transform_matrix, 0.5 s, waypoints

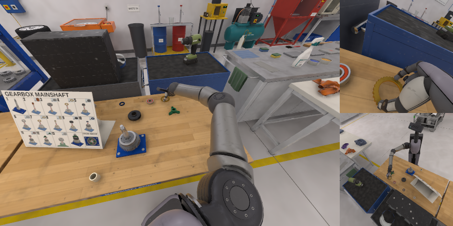R 658 -386 41, 28 28 -92, 71 -71 0, 34, tips 13 7 105, 13 69 105, 5 37 53, -8 35 48. Base. Head -35 48. Camera 116 -48 580, 55 -38 -74, -58 -82 0
matrix: 0.649 0.708 0.277 0.658 0.652 -0.706 0.276 -0.386 0.391 0.002 -0.920 0.041; gripper: 0.034; thumb: 0.013 0.007 0.105; index: 0.013 0.069 0.105; middle: 0.005 0.037 0.053; ring: -0.008 0.035 0.048
base: 0.000 0.000 0.000
head: -0.613 0.837

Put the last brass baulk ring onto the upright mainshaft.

matrix: 0.540 0.810 0.230 0.620 0.745 -0.587 0.317 -0.320 0.392 0.000 -0.920 0.123; gripper: 0.018; thumb: 0.014 0.027 0.102; index: 0.014 0.050 0.102; ring: -0.009 0.035 0.047
head: -0.610 0.836
